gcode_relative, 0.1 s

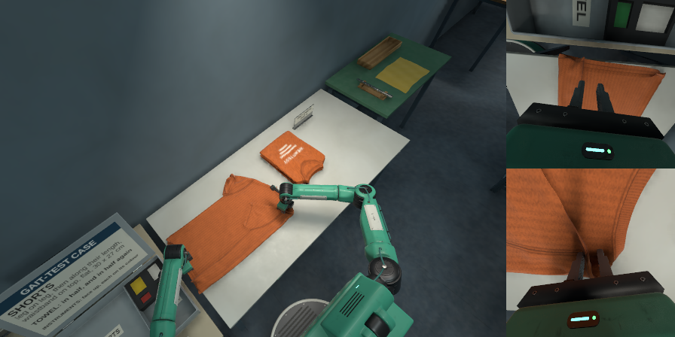R 620 -315 822, -1 -1 -100, 27 -96 1, 26. L 687 278 949, 1 1 -100, 100 -7 1, 24. Base. Camera 195 235 2240, 44 -35 -82, -67 -74 -4

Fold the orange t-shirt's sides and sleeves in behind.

T1 G91 G1 X0.9 Y-4.2 Z2.5
T2 G91 G1 X0.0 Y-0.3 Z0.1
